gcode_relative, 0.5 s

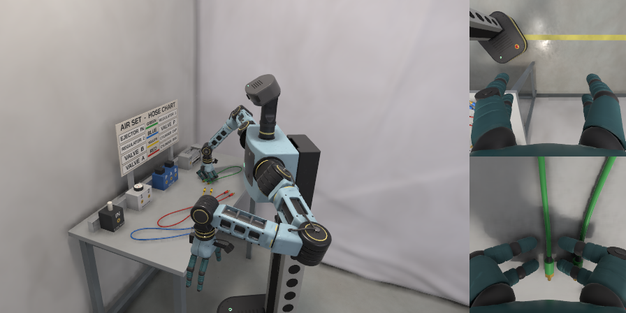R 250 -583 -8, 0 0 -100, -70 71 0, 25, tips 19 -21 108, 19 20 108, -19 20 108, -19 -20 108. L 317 411 239, 0 0 -100, 50 87 0, 112, tips 19 66 131, 19 -66 131, -19 -66 131, -19 66 131. Base. Camera 357 1159 971, -14 -90 -42, -99 13 4

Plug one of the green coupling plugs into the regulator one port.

T1 G91 G1 X-0.1 Y0.4 Z-2.5 A0.0 B0.0 C0.0 S15.6
T1 M100 (thumb) 0.0 5.3 0.1
T1 M100 (index) 0.0 -5.3 0.7
T1 M100 (middle) 0.0 -5.6 0.6
T1 M100 (ring) 0.0 5.4 0.7
T2 G91 G1 X0.0 Y0.0 Z0.0 A-0.1 B0.1 C-0.1 S111.7
